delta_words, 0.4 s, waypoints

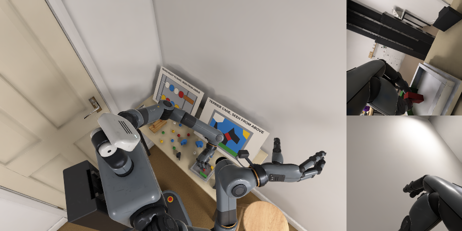R 324 576 264, 64 13 76, 76 -23 -60, 96, tips 17 -13 122, 29 106 123, 6 107 125, -18 107 121. L 82 1196 446, 9 85 -51, 83 22 52, 0, tips 17 -34 123, 24 -56 124, 6 -45 63, -14 -43 56. Base. Camera 1249, -7 81 58, 100 9 0

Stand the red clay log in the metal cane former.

R right 0 L right 1 down 6 tipaway 0t502490497i499510496m500500500r500500500 B500500499
